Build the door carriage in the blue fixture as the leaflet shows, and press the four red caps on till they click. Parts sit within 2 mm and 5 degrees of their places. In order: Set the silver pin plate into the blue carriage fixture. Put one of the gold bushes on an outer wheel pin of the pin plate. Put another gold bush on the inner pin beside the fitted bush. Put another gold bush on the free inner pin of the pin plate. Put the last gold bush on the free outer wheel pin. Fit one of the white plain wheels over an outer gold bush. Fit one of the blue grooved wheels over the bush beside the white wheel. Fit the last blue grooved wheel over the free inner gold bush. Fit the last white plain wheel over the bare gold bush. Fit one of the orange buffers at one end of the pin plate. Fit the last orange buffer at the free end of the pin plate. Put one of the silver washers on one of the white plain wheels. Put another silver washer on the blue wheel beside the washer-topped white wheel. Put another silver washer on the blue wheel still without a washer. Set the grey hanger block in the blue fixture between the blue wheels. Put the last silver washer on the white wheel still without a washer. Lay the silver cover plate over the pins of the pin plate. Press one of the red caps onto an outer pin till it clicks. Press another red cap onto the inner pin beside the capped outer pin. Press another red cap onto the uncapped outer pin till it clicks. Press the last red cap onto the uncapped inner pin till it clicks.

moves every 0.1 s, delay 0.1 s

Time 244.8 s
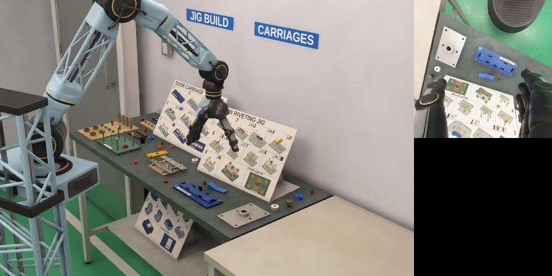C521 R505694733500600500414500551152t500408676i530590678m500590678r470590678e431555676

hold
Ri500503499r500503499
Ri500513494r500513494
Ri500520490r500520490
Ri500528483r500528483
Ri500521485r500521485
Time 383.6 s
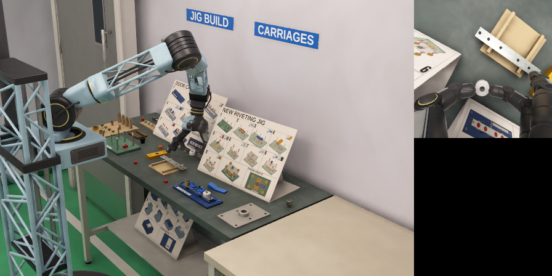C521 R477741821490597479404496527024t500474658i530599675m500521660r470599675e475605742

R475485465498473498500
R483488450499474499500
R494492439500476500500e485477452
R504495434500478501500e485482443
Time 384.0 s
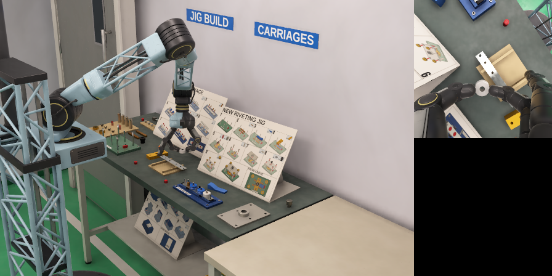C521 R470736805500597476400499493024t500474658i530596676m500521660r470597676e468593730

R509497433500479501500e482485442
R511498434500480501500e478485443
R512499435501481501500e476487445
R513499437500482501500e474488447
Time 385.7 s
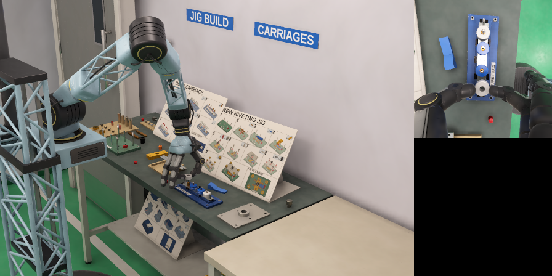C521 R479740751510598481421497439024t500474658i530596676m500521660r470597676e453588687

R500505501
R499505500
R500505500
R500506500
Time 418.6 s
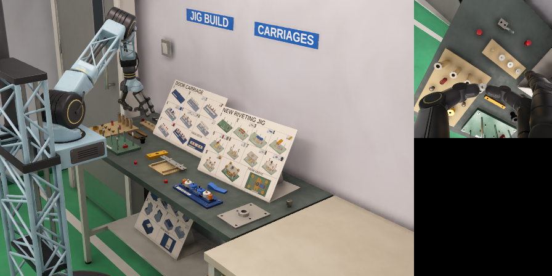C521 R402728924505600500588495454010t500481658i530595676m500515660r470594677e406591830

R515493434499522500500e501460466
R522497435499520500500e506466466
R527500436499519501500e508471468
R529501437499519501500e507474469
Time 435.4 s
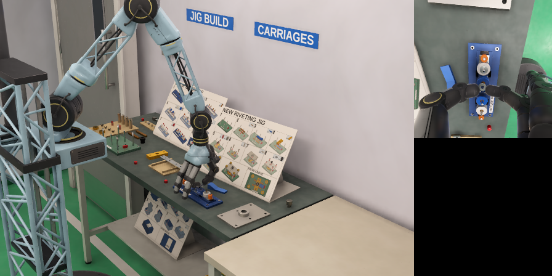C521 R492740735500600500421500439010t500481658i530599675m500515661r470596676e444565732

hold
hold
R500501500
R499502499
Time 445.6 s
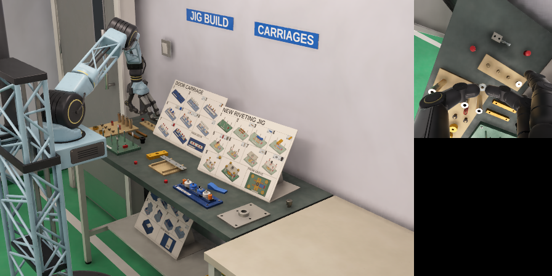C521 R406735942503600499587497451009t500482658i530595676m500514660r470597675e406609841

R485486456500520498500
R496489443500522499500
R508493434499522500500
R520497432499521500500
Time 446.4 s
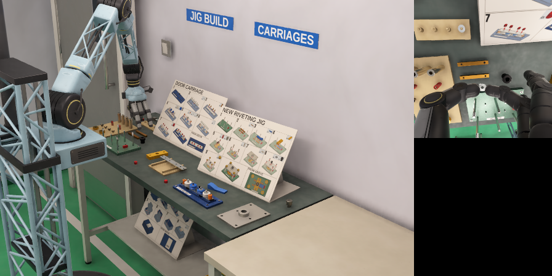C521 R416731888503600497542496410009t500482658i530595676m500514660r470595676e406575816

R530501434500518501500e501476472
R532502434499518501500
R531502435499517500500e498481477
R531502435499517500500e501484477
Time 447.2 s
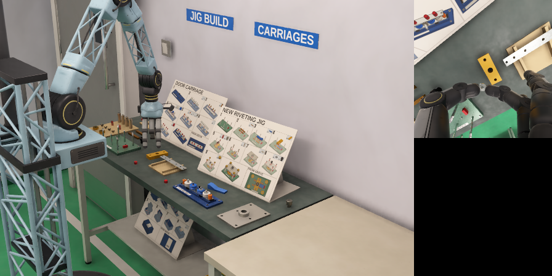C521 R440732836501600498494498400009t500482658i530595676m500514660r470595676e410560792

R532502435500517500500e518493470
R532502435500517500500e519495469
R532502435499517500500e520496469
R531503435500517500500e519498469
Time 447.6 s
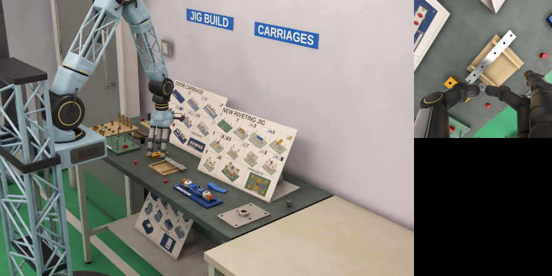C521 R455733806500600498467498406009t500482658i530595676m500514660r470595676e419557779

R531502435500518500500e519498467
R532502435500518500500e519500466
R532502435500517500500e519501466
R531503435500517500500e519502466
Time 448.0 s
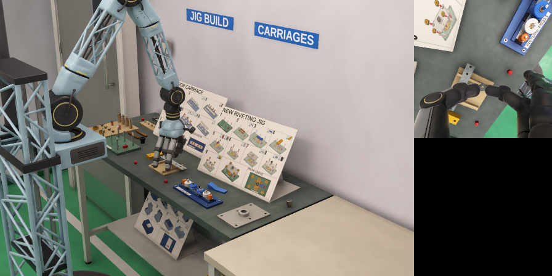C521 R466734781499600499446499416009t500482658i530595676m500514660r470595676e427557763

R531503436500517499500e518503466
R530504438500517499500e517505466
R528505441500516499500e517507468
R524506450499513500500e515508474
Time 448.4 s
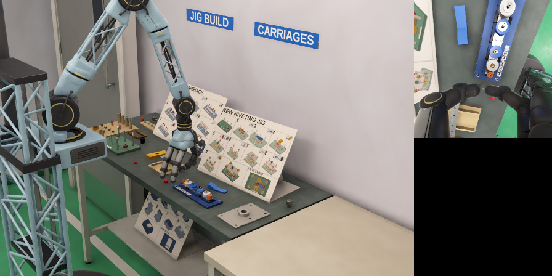C521 R480736753500600501426500433009t500482658i530595676m500514660r470595676e435559748

R518507462499510500500e514508481
R510510479499506499500e512508491
R504511492500503499500e511507499
R501508499e506505502
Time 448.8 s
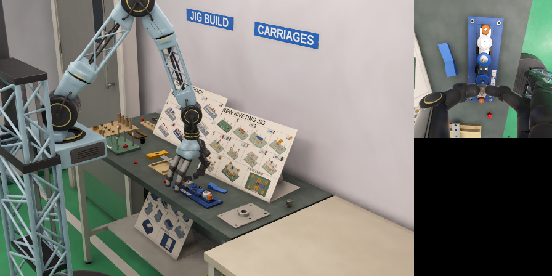C521 R484740744500600501421500439009t500482658i530595676m500514660r470595676e440563742

Re502502502
hold
hold
hold
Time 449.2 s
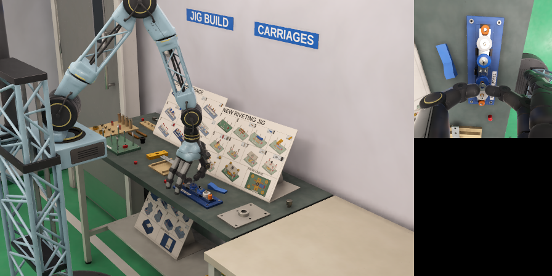C521 R484740745500600500421500439009t500482658i530595676m500514660r470595676e441563742

R500501500
R500503500
R500504500
R499505500
R499505500
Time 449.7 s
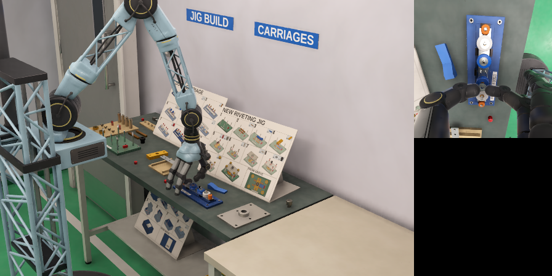C521 R484742744500600500421500439009t500482658i530595676m500514660r470595676e442564743

R500505500
R500505500
R500504500
hold
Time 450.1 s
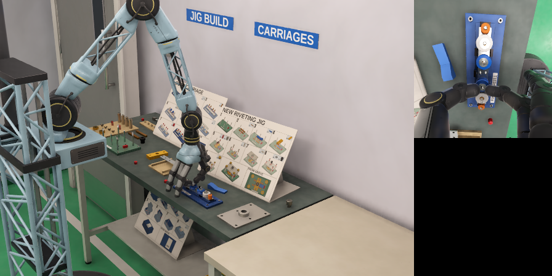C521 R484744744500600500421500439009t500482658i530595676m500514660r470595676e444566743

hold
hold
hold
Rt500503498m500496498
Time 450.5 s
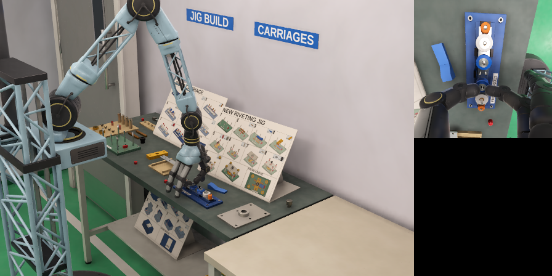C521 R484744744500600500421500439009t500482658i530595676m500514660r470595676e444566743

R500500500500499500500t500500501m500499500
Rt500499500m500501500
R500500500500500500500
Rt500498500m500502500
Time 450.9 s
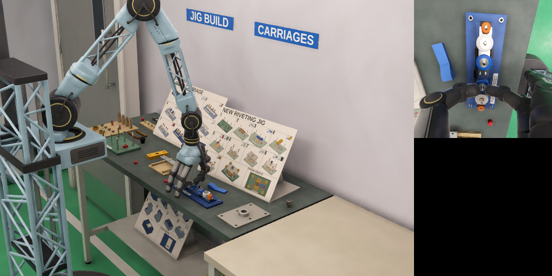C521 R484744744500600500421500439010t500481658i530595676m500515660r470595676e444566743

Rt500496500i500515492m500505500r500514492
Rt500494500i500520489m500508500r500520489
R500498500i500519488r500520488
R500492500i500515489m500504500r500515489
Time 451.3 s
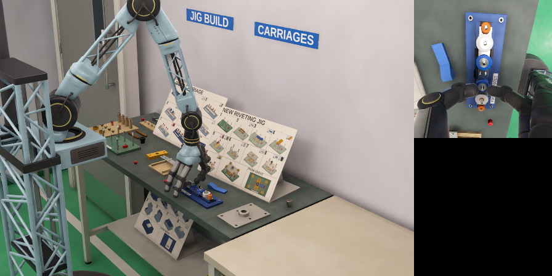C521 R484744744500600500421500439022t500476658i530612667m500521660r470613666e444566743

R499485501i500511491r500510492
R496483508499499500500i500508494r500507494
R493485518499497500500r500504496
R488489533499495500500i500502498e484491520
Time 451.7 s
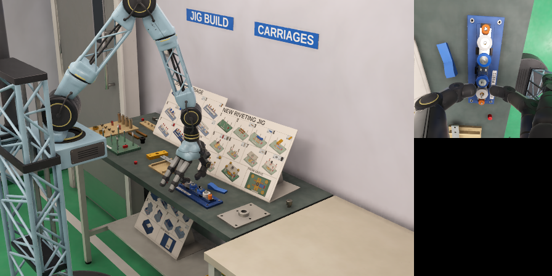C521 R483738747500600500422500438024t500475658i530624658m500523660r470623659e438561746

R483492544498493499500r500502499e484492527
R480495550498492499500
R480496552498492499500
R481497551499492499500
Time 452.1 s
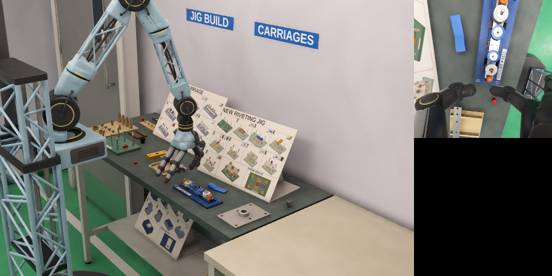C521 R475735768502600497429499429025t500475658i530624657m500523660r470625657e431558759

R481497551499492499500
R481498551498492499500
R480498552498492499500
R480498552499492499500e480501531
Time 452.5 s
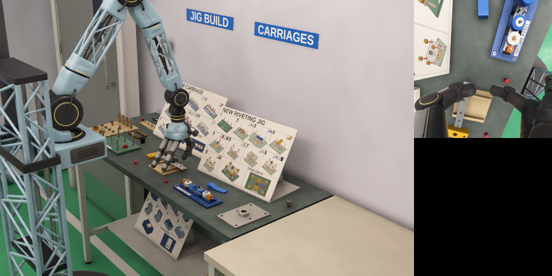C521 R467734789504600494438498421025t500475658i530625657m500523660r470625657e422558776

R480498552499492499500e480502528
R479498554499492499500e478503530
R478498557499491499500e477504532
R477498560499490498500e476505533
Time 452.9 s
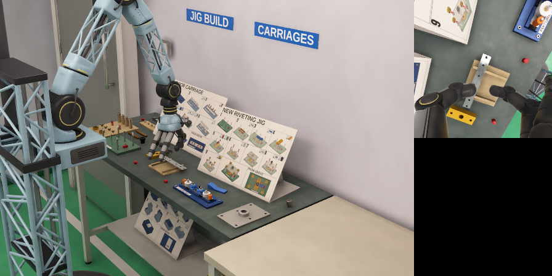C521 R458733812506600493448497415025t500475658i530625657m500523660r470625657e413559789

R476498563498490498500e474507533
R476498563499490498500e473508532
R476498560499491498500e472509531
R477498559499491498500e471510531
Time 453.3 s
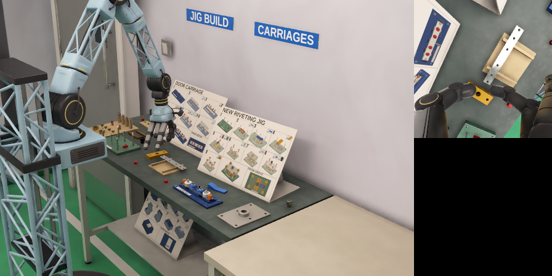C521 R450733835510599492459496409025t500475658i530625657m500523660r470625657e401563803

R476498562499490498500e470513531
R475498565499490498500e469514531
R475498565499490498500e470516530
R475498565500490497500
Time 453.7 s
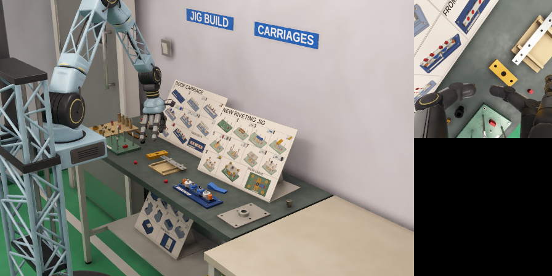C521 R440732861514599491472495404025t500475658i530625657m500523660r470625657e389569816

R475499565500489497500
R475498566500489497500
R476499566500489498500
R476499565500489498500
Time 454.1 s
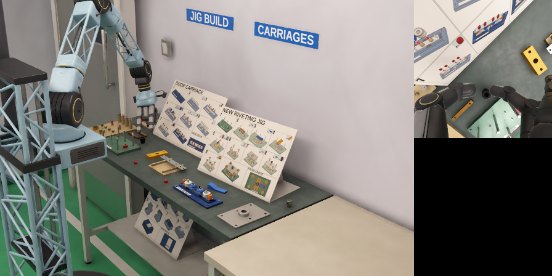C521 R430731889519598492487494401025t500475658i530625657m500523660r470625657e379578828

R477500564500489497500e467530529
R477500565501489497500e453536532
R476501567501488497500e452541531
R480501567501486497500e469541527
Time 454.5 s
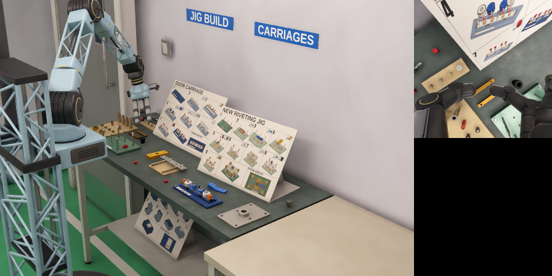C521 R420731917523597495503494400025t500475658i530625657m500523660r470625657e364593841

R485504567502483498500e490540523
R494507565503480498500e507538520
R505510560503477499500
R515513553504474500500
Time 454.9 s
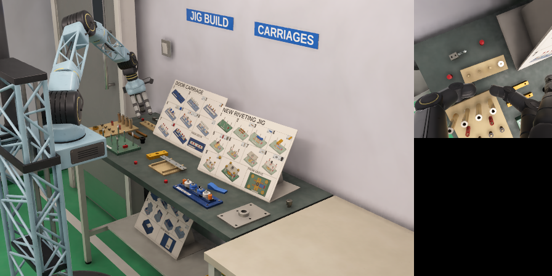C521 R415734948526597503533494406025t500475658i530625657m500523660r470625657e364610850

R526517542504473501500
R529519530504476502500
R526519519504481502500
R518517509503488502500
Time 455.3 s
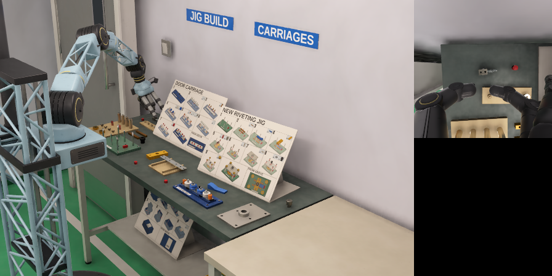C521 R425742963521597515563498422025t500475658i530625657m500523660r470625657e379622854

R510515503
R505511500501499500500
R501506499
hold
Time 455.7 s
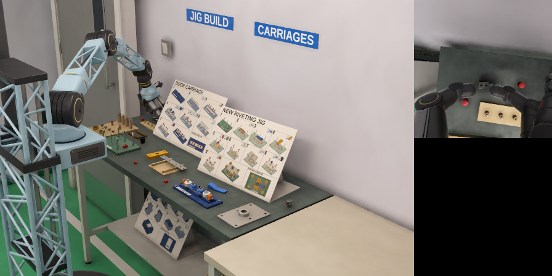C521 R427747964519597517567500425025t500475658i530625657m500523660r470625657e382625854

hold
hold
R500505500
R501509500
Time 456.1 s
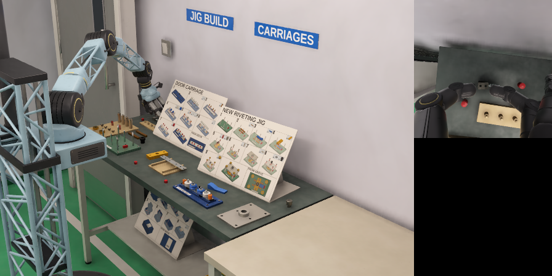C521 R427747964519597517566500425025t500475658i530625657m500523660r470625657e382626854

R501511500500501500500
R501507500
hold
hold
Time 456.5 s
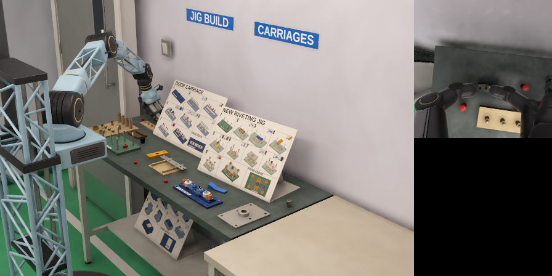C521 R427750964520597517566500425025t500475658i530625657m500523660r470625657e382628855

hold
R500500500t500504500m500496500
Rt500505500m500495500
Rt500505500m500495500
Rt500504500m500495500
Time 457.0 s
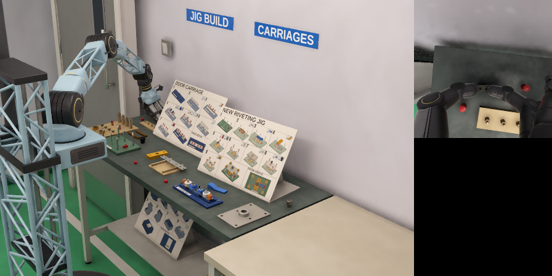C521 R427750964520597517566500425017t500479658i530625657m500519660r470625657e382628855

Rt500500499m500498500
Rt500501498i500498502m500495497r500498501
Rt500504497i500494505m500491495r500494505
Rt500506496i500493506m500489494r500493506
Ri500492506r500492506
